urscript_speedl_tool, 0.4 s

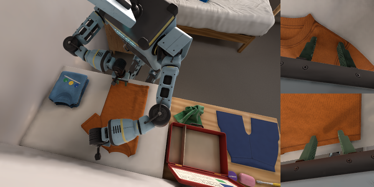R -92 891 515, 0 100 0, -98 0 22, 50. L -175 892 107, -2 100 0, -98 -2 21, 50. Base. Camera 915, 4 90 44, 100 -5 0

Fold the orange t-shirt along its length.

speedl(in_tool([0.000, 0.003, 0.009, 0.01, -0.01, 0.00]), a=5) # right
rq_move(140) # right
speedl(in_tool([-0.001, 0.003, 0.008, 0.04, 0.01, 0.00]), a=5) # left
rq_move(140) # left
set_base([0.000, 0.000, 0.000])
